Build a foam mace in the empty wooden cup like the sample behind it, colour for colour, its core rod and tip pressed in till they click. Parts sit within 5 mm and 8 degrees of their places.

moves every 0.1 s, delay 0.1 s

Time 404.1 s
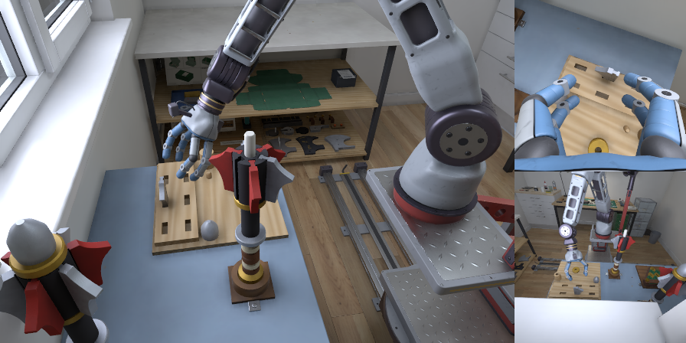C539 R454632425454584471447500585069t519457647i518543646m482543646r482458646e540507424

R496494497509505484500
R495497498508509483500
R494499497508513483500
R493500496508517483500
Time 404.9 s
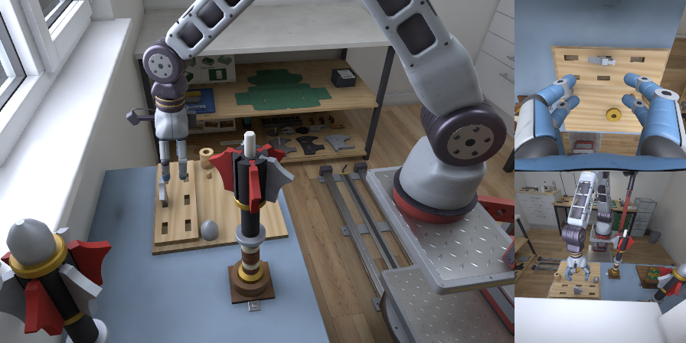C539 R450630422493600499483500599069t519457647i518543646m482543646r482458646e530512413

R496503495500535496500
R496504494500535499500
R495504494500535500500
R495504494500535500500
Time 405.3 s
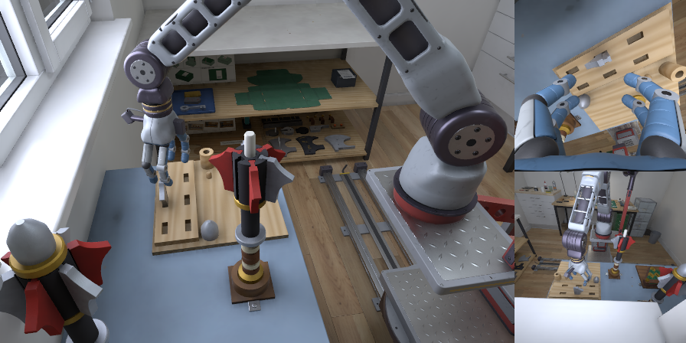C539 R448632420500600500533500595069t519457647i518543646m482543646r482458646e526516412

R494504495500535500500
R494504496500535500500
R493504496500535500500
R493503496500534500500
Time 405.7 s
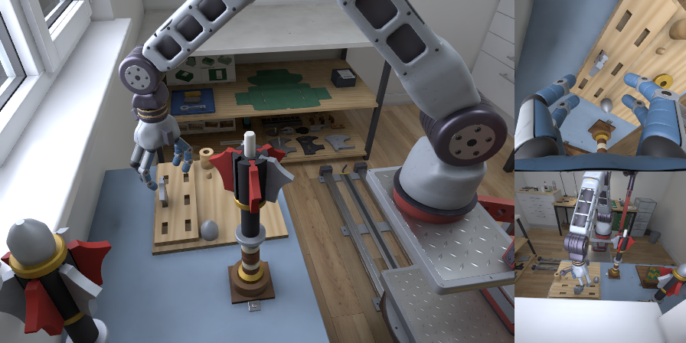C539 R446634418500600500575500567069t519457647i518543646m482543646r482458646e524518411

R493503497500531500500
R494503499500526500500
R495502499500519500500
R497501499500511500500
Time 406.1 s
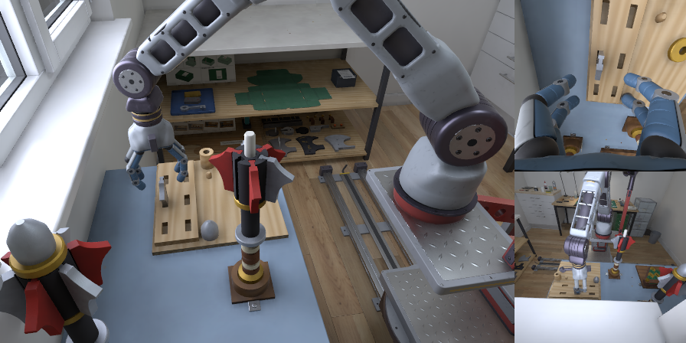C539 R443635416500600500596500528069t519457647i518543646m482543646r482458646e521520411

R499501500500505500500
hold
R500500500
hold
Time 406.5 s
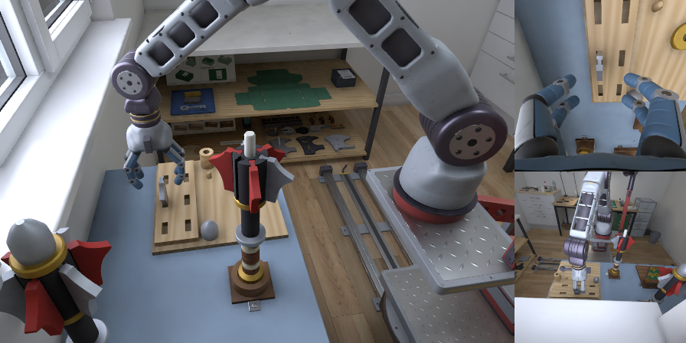C539 R442635416500600499599500517069t519457647i518543646m482543646r482458646e521521411

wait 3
R500501501t500502500i500498500m500498500r500502500
R500503501501501500500t500505500i500495500m500495500r500505500
R499505501501502500500
R499507501500502500500t500505500i500495500m500495500r500505500
R500508501t500505500i500495500m500495500r500505500
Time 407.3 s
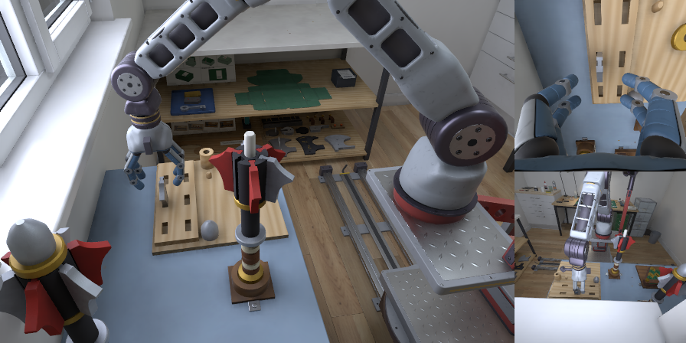C539 R442636417500600500599500516062t519461647i518539646m482539646r482461646e520521410

R500508501500501500500t500505500i500495500m500495500r500505500
R500508501t500505500i500495500m500495500r500505500
R499509501500501500500t500505500i500495500m500495500r500505500
R500509500t500505500i500495500m500495500r500505500
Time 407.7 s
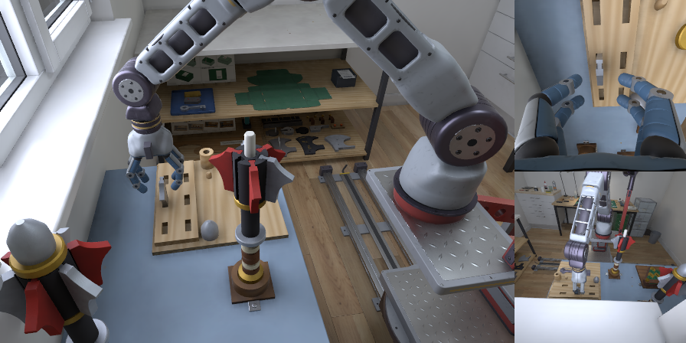C539 R442640417500600500599500514050t519467647i518534646m482534646r482466646e519523411

R500509500t500505500i500495500m500495500r500505500
R500508500t500505500i500495500m500496500r500505500
R500508500t500505500i500495500m500495500r500505500
R500507500t500505500i500495500m500496500r500505500
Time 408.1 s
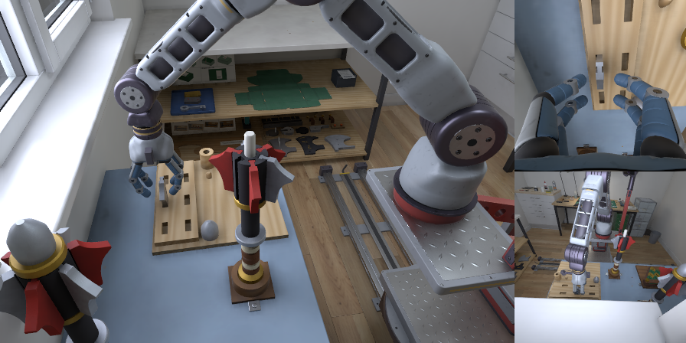C539 R442643417500600500599500514038t519474647i518528646m482528646r482472647e517525411

R500506500t500505500i500495500m500496500r500505500
R500505500t500505500i500495500m500496500r500505500
R500504500t500505500i500495500m500496500r500505500
R500503500t500505500i500495500m500496500r500505500
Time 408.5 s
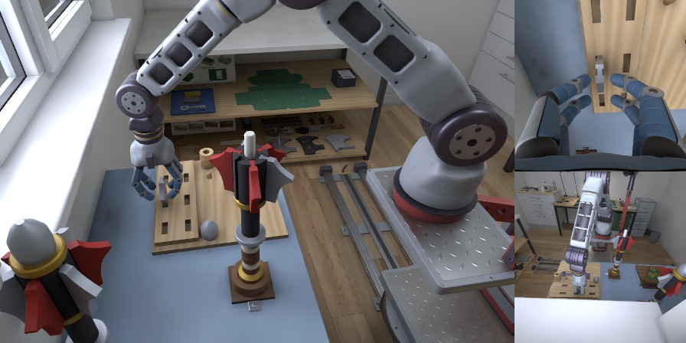C539 R442646417500600500599500514026t519480647i518522646m482524646r482478646e516526411

R500502500t500505500i500495500m500496500r500505500
Rt500505500i500495500m500496500r500505500
Rt500505500i500495500m500496500r500505500
Rt500505500i500495500m500496500r500505500
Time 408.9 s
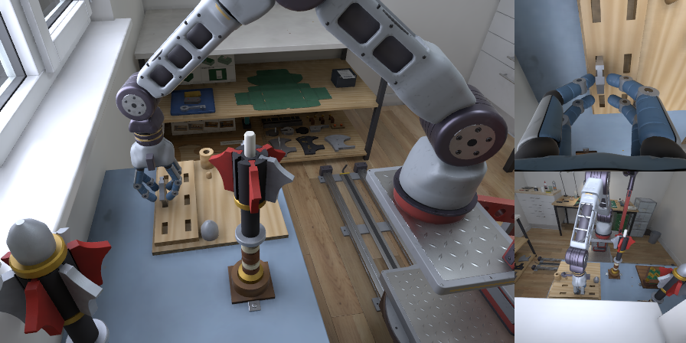C539 R442647417500600500599500514014t519486647i518516647m482519646r482484647e516527411

Rt500505500i500495500m500496500r500505500
Rt500500499i500500499m500496500r500505500
R500499500t500499499i500500499m500496500r500505500
R500495500m500496500r500505500
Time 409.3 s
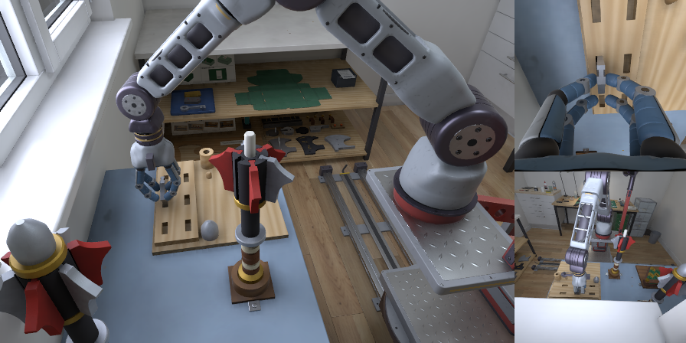C539 R442647417500600500599500514009t519489647i518514647m482514646r482490647e516527411

R500485500m500496500r500505500
R500477500m500496500
R500475500m500496500
R500479500m500495500
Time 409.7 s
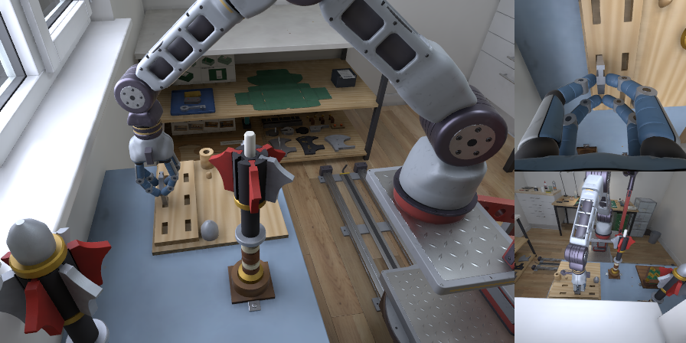C539 R442641417500600500599500514011t519488646i518515646m482510646r482495647e518524411

R500487500m500495500
R500495500t500504499i500494498m500494497r500507497
Rt500509496i500487495m500488493r500514493
Rt500512494i500482492m500483490r500520489
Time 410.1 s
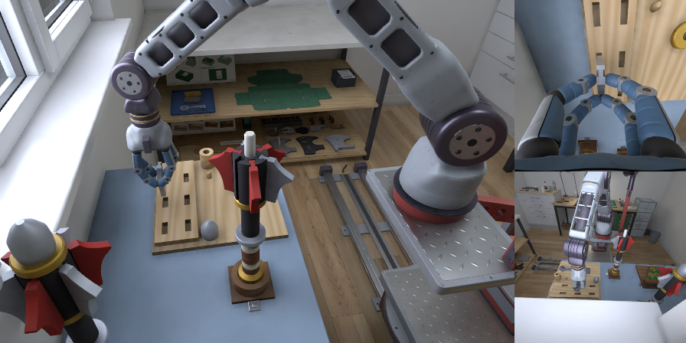C539 R442636417500600500599500514010t519489646i518514646m482507647r482494647e521521411

R500499500
R501494500500499500500t500511495i500484493
R502488499500497500500t500510496
R507479496500488500500i500486494
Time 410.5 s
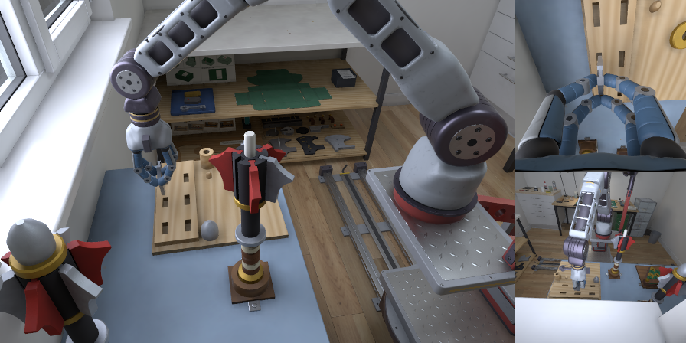C539 R442635417500600500599500514003t519491645i518511645m482507646r482496646e521521411

R513471492500479500500
R518468490500472500500
R520471490500468500500
R521474491500466500500
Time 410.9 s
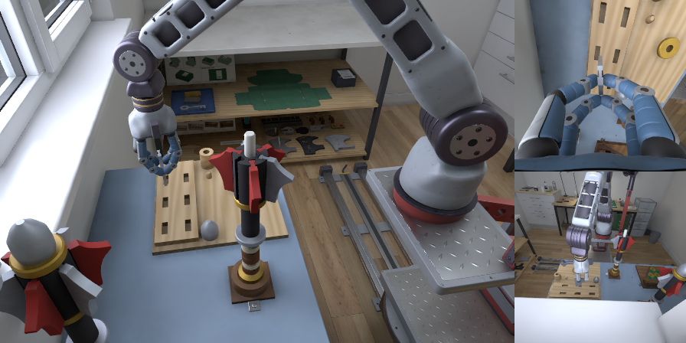C539 R447624414500600500592500540002t519492645i518510645m482507646r482496646e528514409

R519475492500465499500
R518476494500465499500
R516478494500466500500
R515478495499466500500
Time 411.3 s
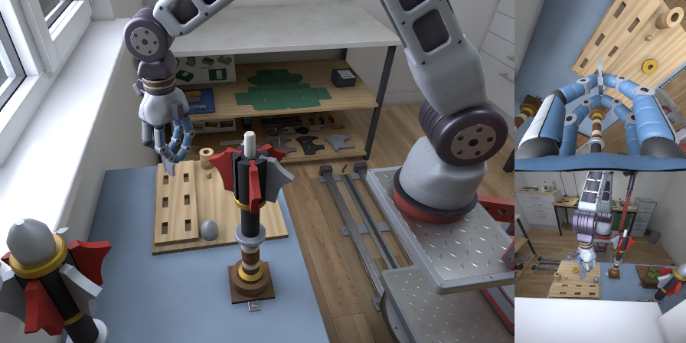C539 R455613411500600501561500579002t519492645i518510645m482507646r482496646e538506407

R513479495500465499500
R512478496500465500500
R511479496500465500500
R509479497500466500500
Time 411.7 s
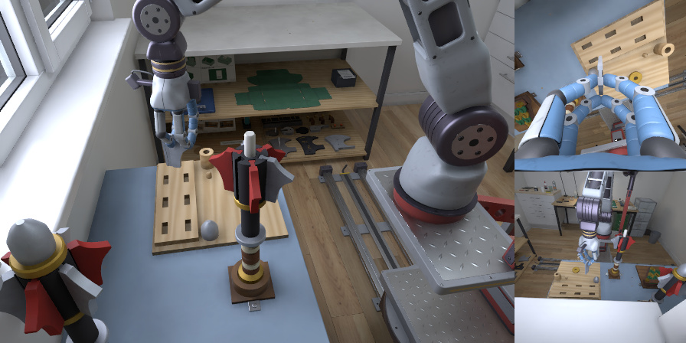C539 R461604409500600501515500599002t519492645i518510645m482507646r482496646e546501406

R507480496500466499500
R505480496500465500500
R504480496500465500500
R503479495500466500500
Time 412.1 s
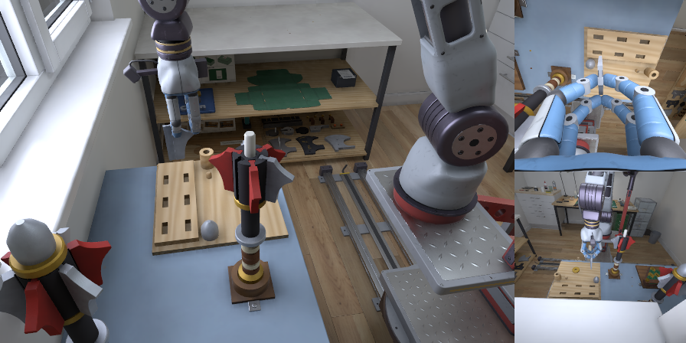C539 R464595407500600501465499594002t519492645i518510645m482507646r482496646e552498405

R501480494500466500500
R500480493500465500500
R499481492500465500500
R499481490500465500500
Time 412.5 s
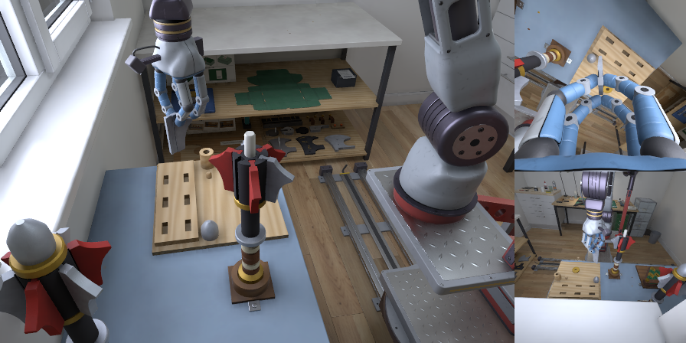C539 R465587405499600501424499565002t519492645i518510645m482507646r482496646e555496405

R498482489499466500500
R498482488499466500500
R497482487500465500500
R498483485500465500500
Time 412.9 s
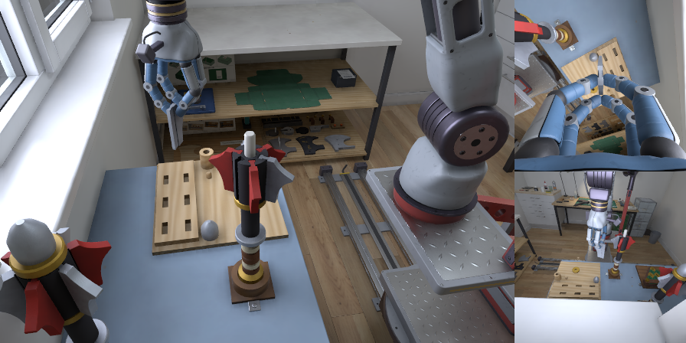C539 R464579400499600500402499521002t519492645i518510645m482507646r482496646e557496403

R498484484500465500500
R498484483500466500500
R499485482500466500500
R500486480499465500500
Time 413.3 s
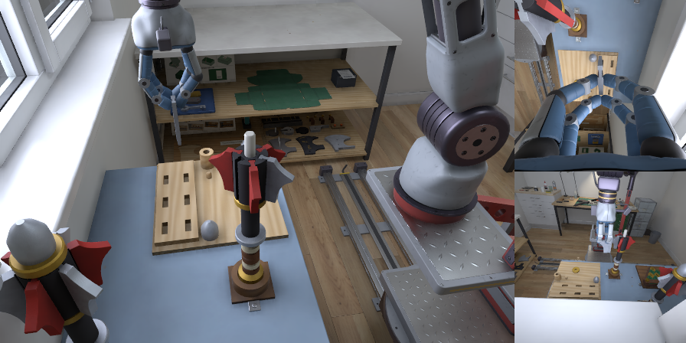C539 R463571394499600500405499470002t519492645i518510645m482507646r482496646e557496401

R501486478499465500500
R503488478499466500500
R504488477499466500500
R506489476500465500500
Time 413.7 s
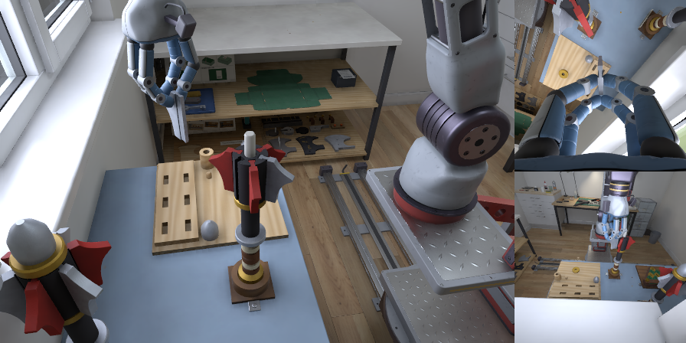C539 R464566385499600499431499428002t519492645i518510645m482507646r482496646e557496399

R507490475500465500500
R510491475499465500500
R512492476499466500500
R514494475499466500500
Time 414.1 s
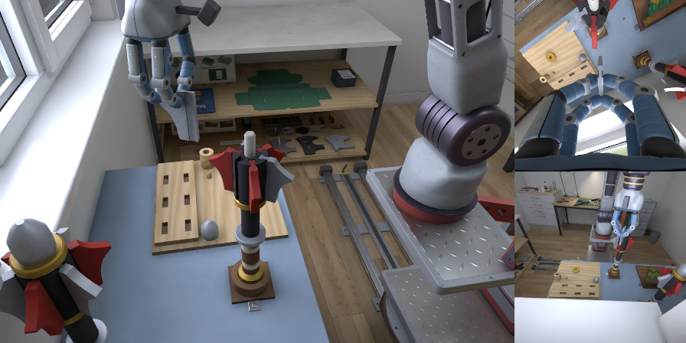C539 R467561374500600498475498403002t519492645i518510645m482507646r482496646e559495396

R516495476500465500500
R520497477500465500500
R522498478499466500500
R523501482499469500500
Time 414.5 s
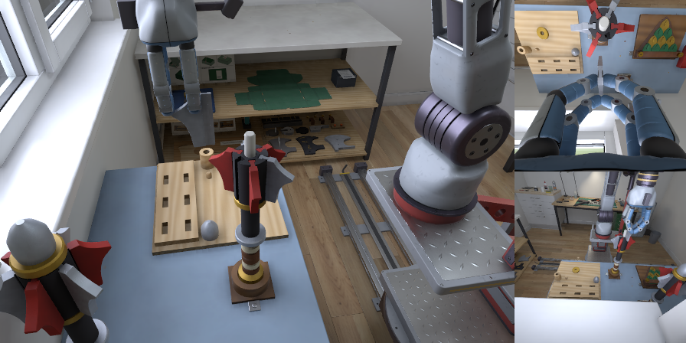C539 R474559364501600499525498403002t519492645i518510645m482507646r482496646e563494393

R523504487500474500500
R519506493500482500500
R513507499500490500500
R507505501
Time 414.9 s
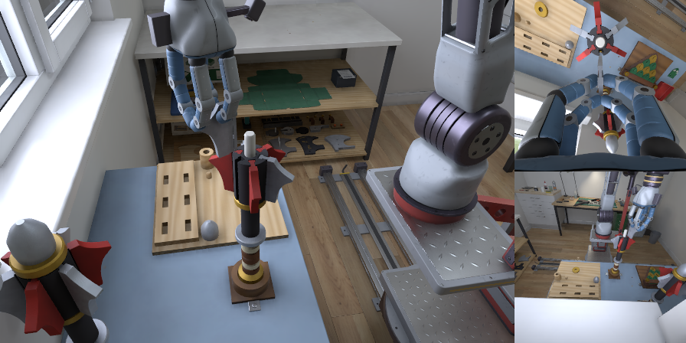C539 R483561358501600499559498419002t519492645i518510645m482507646r482496646e569492393

R502502500500499500500
hold
hold
hold
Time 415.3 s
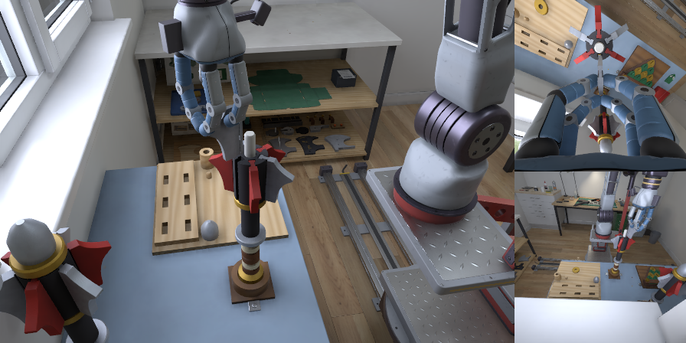C539 R484562358501600499562498422002t519492645i518510645m482507646r482496646e571491394

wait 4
R501503500501498500500
R502505500501497501500
R502506499501498501500
R501505500501499501500
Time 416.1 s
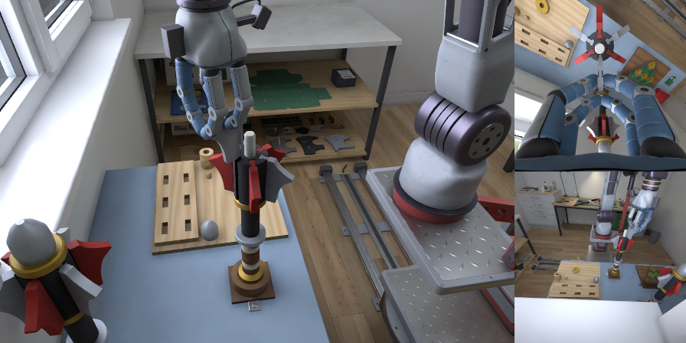C539 R485563358501600500564499423002t519492645i518510645m482507646r482496646e571491394

R500506500
R500506500
R500506500
R500504500
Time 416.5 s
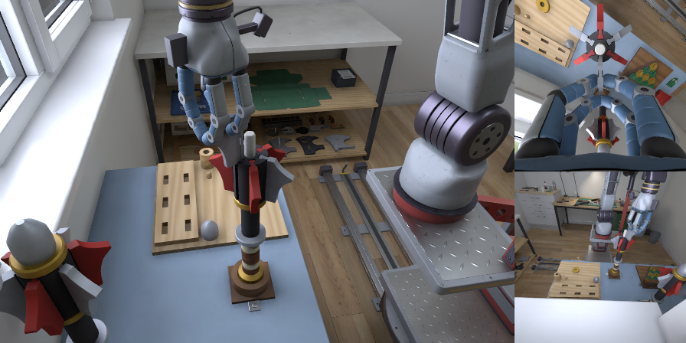C539 R485566358500600501565500424002t519492645i518510645m482507646r482496646e571491393

hold
hold
hold
R501507501
R501515501
